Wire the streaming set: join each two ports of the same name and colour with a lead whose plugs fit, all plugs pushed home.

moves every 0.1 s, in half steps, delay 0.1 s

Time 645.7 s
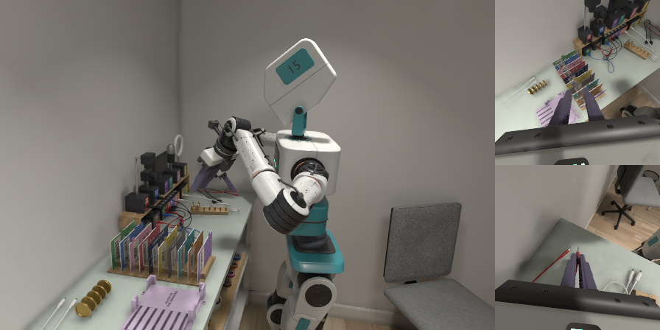C517 R489682714555582514526500403007e520597694 L463604514453582533558500581030e525584433

R487488490500464500500
R485490489500464500500
R483492488500464500500
R483492488500464500500
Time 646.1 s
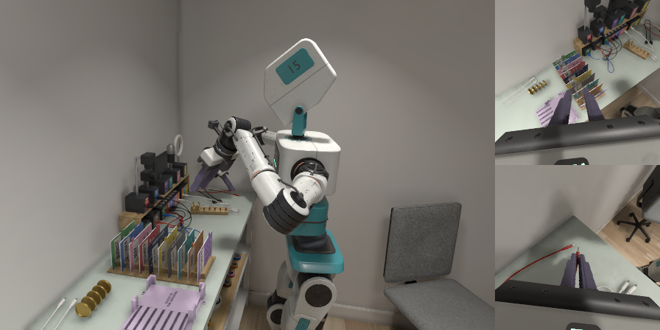C517 R486680712549582528549500413007e522596695 L463604514453582533558500581030e525584433

R481494488500464500500e499488502
R481494488500464500500
R480494487500464500500
R480494487500464500500
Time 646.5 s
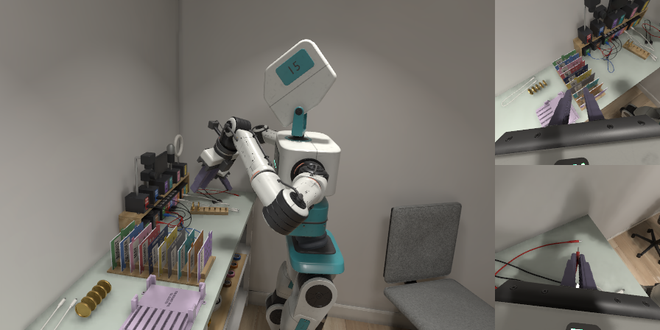C517 R482678709540582541571501430007e523594696 L463604514453582533558500581030e525585433

R480496487500462500500
R480496487500462500500
R477496488500464500500
R476498490500464500500
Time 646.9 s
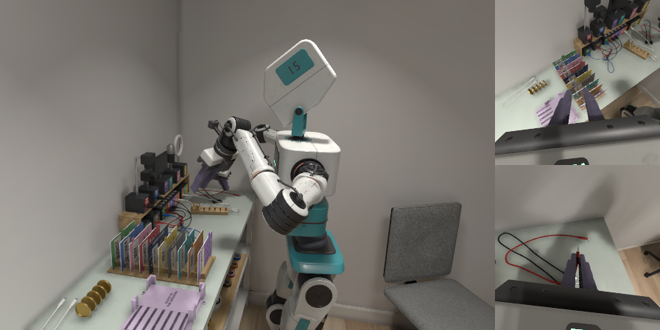C517 R477677706526582551588501453007e525593696 L463604514453582533558500581030e525585433

R474498489500464500500
R475498487500464500500
R475498487500462500500
R474498489500462500500
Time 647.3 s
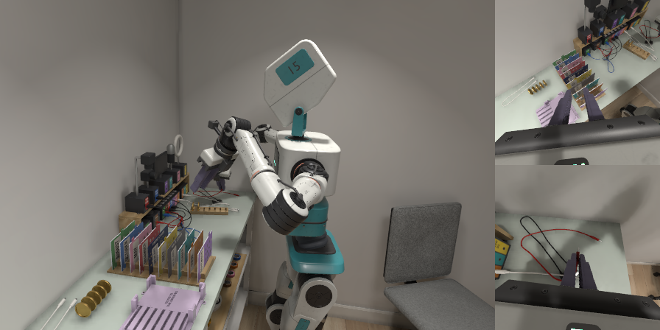C517 R471677703509582556599501483007e527593697 L463604514453582533558500581030e525585433

R473500491500464500500e509492504
R472500490500464500500
R472500490500464500500
R473502491500464500500
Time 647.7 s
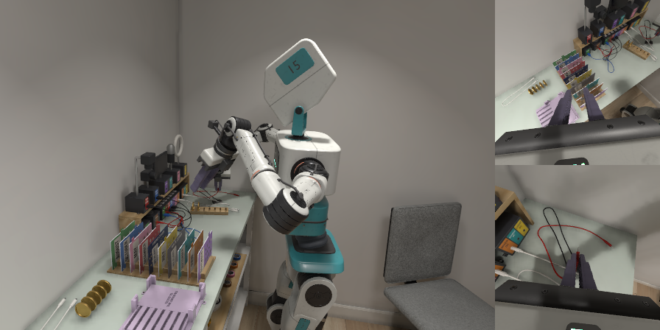C517 R466677701495582557600501508007e529592698 L463604514453582533558500581030e525584433

R473500493500462500500
R472500490500462500500
R472500490500464500500
R471500492499464502500
